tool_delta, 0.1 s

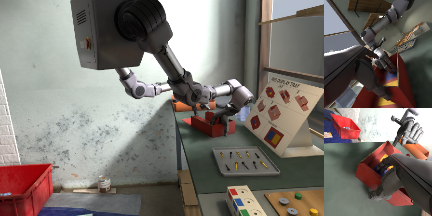R 266 433 1165, -13 99 -6, -53 -2 85, 69, tips 15 4 124, 24 89 125, 5 88 124, -11 40 66, -27 38 59. L 209 366 1288, 38 77 -51, -47 63 62, 74, tips 15 14 122, 26 -105 125, 5 -44 74, -11 -40 66, -27 -37 59. Base. Camera 450, -1 25 97, 100 5 0

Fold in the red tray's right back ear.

R502498516505502503507t500500500i500500500m500513503r500500500l500500499 L524484513505500500498t500497501i500500500m500500500r500500500l500500500 B500500500
